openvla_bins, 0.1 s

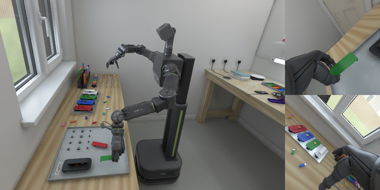R -280 -259 1575, -8 90 42, -98 0 -18, 81, tips 13 -11 103, 20 90 104, 5 89 105, -8 34 55, -18 33 50. L -139 313 845, -8 91 41, -16 -42 89, 26, tips 12 -19 104, 20 -58 105, 5 -58 105, -8 -34 49, -18 -34 44. Base. Camera 1525, 8 -91 -42

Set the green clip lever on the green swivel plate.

128 128 128 128 128 128 253 128 128 128 128 128 128 128 128 128 128 128 128 128 128 128 128 128 127 128 128 128 37 128 128 128 128 128 128 128 128 128 128 128 128 128 128 128 128 128 128
